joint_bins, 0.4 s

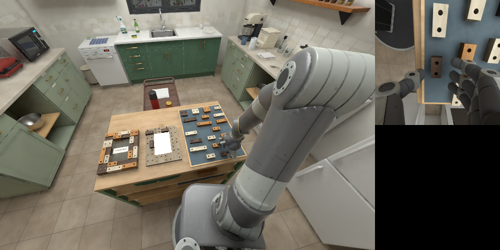R joints 20 19 6 138 -8 25 -34, 415 -83 68, 4 1 -100, 96 26 4, 49, tips 0 -37 176, 30 35 179, 0 35 179, -30 36 178. Torso joints 831. Base. Camera 16 160 814, 63 3 -78, 4 -100 0

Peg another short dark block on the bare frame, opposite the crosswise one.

121 145 122 129 128 107 141 61 128 134 128 128 121 128 128 122 128 128 122 128 128 128 128 128
